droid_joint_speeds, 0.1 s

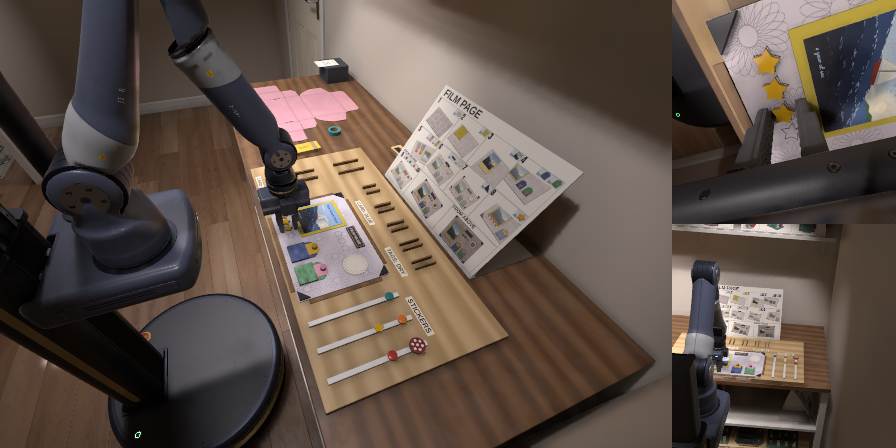R joints 1 37 115 0 28 89, 388 -4 30, 0 0 -100, 100 1 0, 24. Torso joints 502. Base. Camera 307 -550 594, 25 65 -72, 94 -35 1

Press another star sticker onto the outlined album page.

[0.00, -0.03, 0.00, 0.00, 0.03, 0.00, 0.69, 0.000, 0.000, 0.000, 0.00]
